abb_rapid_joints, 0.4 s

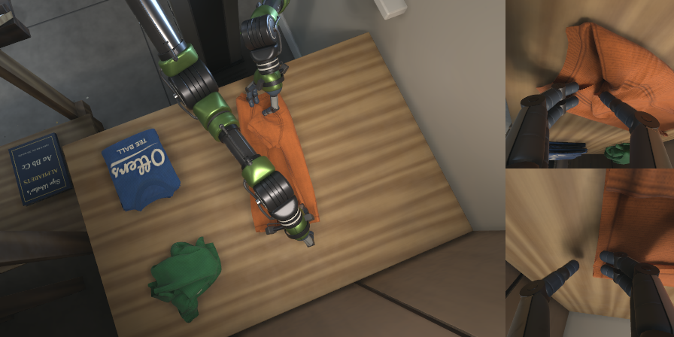R joints -10 38 62 2 -47 -156, 792 -47 26, 21 33 -92, -98 13 -17, 30, tips 0 -24 145, 12 23 146, -12 23 147. L joints -41 -11 130 -29 -79 -119, 406 -12 26, 19 -30 -93, 95 31 9, 31, tips 0 24 146, 12 -24 147, -12 -23 146. Torso joints 526. Base. Camera 744 -194 973, -18 8 -98, 43 90 0
T_ROB_R: MoveAbsJ [-10.4,38.2,62.1,1.9,-46.7,-156.4], vmax, fine, tool0;
T_ROB_R: g_MoveTo 30.1;
T_ROB_R: Set_thumb [0.0,-24.2,145.4];
T_ROB_R: Set_index [11.5,22.8,146.1];
T_ROB_R: Set_middle [-11.5,23.1,146.6];
T_ROB_L: MoveAbsJ [-41.2,-10.8,130.3,-28.8,-78.8,-119.2], vmax, fine, tool0;
T_ROB_L: g_MoveTo 30.7;
T_ROB_L: Set_thumb [0.0,24.1,145.5];
T_ROB_L: Set_index [11.5,-24.2,147.3];
T_ROB_L: Set_middle [-11.5,-23.2,146.4];
Set_torso [525.9];
Set_base [0.0,0.0,0.0];

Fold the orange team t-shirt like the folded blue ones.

T_ROB_R: MoveAbsJ [-12.0,38.7,60.8,0.2,-46.0,-154.3], vmax, fine, tool0;
T_ROB_R: g_MoveTo 30.3;
T_ROB_R: Set_thumb [0.0,-24.5,145.6];
T_ROB_R: Set_index [11.5,23.6,146.7];
T_ROB_R: Set_middle [-11.5,23.3,146.7];
T_ROB_L: MoveAbsJ [-45.5,-8.1,127.2,-31.4,-80.3,-115.6], vmax, fine, tool0;
T_ROB_L: g_MoveTo 30.4;
T_ROB_L: Set_thumb [0.0,24.4,145.5];
T_ROB_L: Set_index [11.5,-23.3,147.1];
T_ROB_L: Set_middle [-11.5,-23.8,146.7];
Set_base [0.2,0.0,0.0];
